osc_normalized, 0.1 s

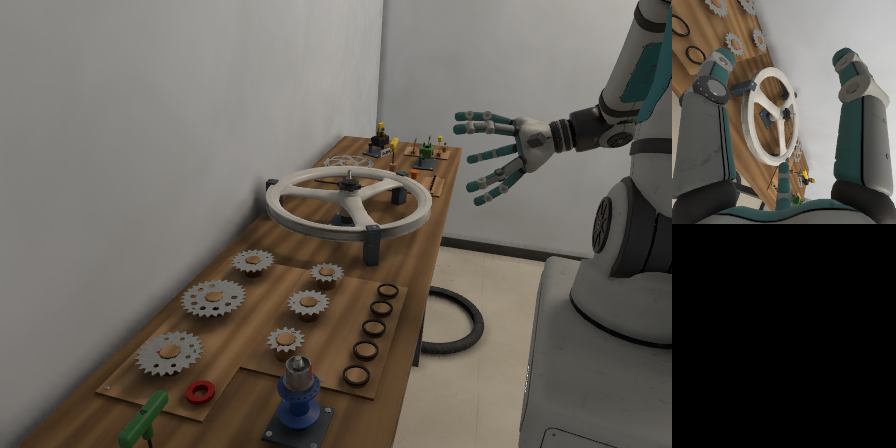R 326 -341 255, 92 17 -35, 27 -92 27, 158, tips 0 -90 147, 85 -28 147, 53 73 147, -53 73 147, -85 -28 147. Camera 200 604 553, 35 -83 -44, -91 -40 2

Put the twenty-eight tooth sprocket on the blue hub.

[0.001, 0.002, -0.056, 0.000, 0.000, 0.000, -1.00, 0.000, 0.000, 0.000, 0.000, 0.000, 0.000, 0.000, 0.000, 0.000, 0.000, 0.000, 0.000, 0.000, 0.000, 0.000]
